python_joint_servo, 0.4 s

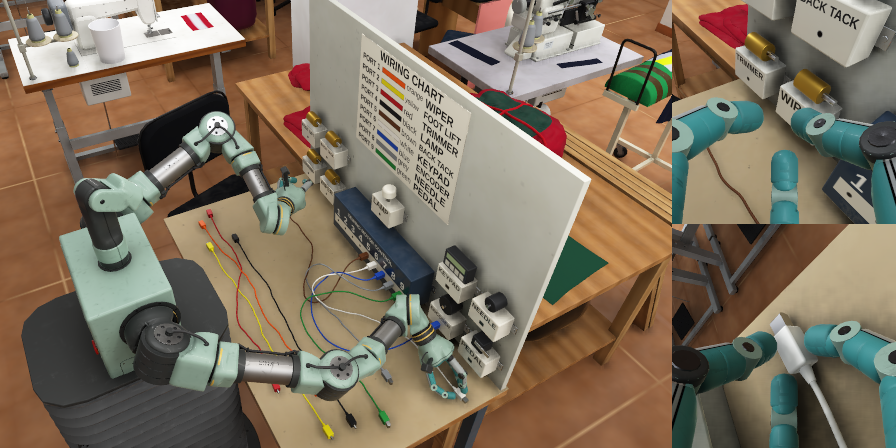R joints 67 28 -67 54 54 -114 -45, 674 -458 22, 21 -74 -63, -18 61 -77, 24, tips 0 -14 147, 20 11 146, -20 12 146. L joints 112 17 -126 113 106 -146 -35, 594 233 224, 69 68 -25, 66 -43 62, 24, tips 0 14 146, 20 -12 146, -20 -11 146. Torso joints 298. Base. Camera -12 -955 1287, 39 63 -68, 86 -51 2
right.servo_j([1.168, 0.490, -1.178, 0.950, 0.951, -1.995, -0.792])
right.gripper.move(0.024)
right.move_thumb(0.000, -0.014, 0.147)
right.move_index(0.020, 0.011, 0.146)
right.move_middle(-0.020, 0.012, 0.146)
left.servo_j([1.950, 0.305, -2.205, 1.966, 1.848, -2.553, -0.604])
left.gripper.move(0.024)
left.move_thumb(0.000, 0.014, 0.146)
left.move_index(0.020, -0.012, 0.146)
left.move_middle(-0.020, -0.011, 0.146)
torso.move(0.298)
base.move(0.000, 0.000, 0.000)

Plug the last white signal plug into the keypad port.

right.servo_j([1.168, 0.490, -1.178, 0.951, 0.952, -1.996, -0.790])
right.gripper.move(0.019)
right.move_index(0.017, 0.009, 0.146)
right.move_middle(-0.017, 0.010, 0.146)
left.move_index(0.020, -0.011, 0.146)
left.move_middle(-0.019, -0.011, 0.146)
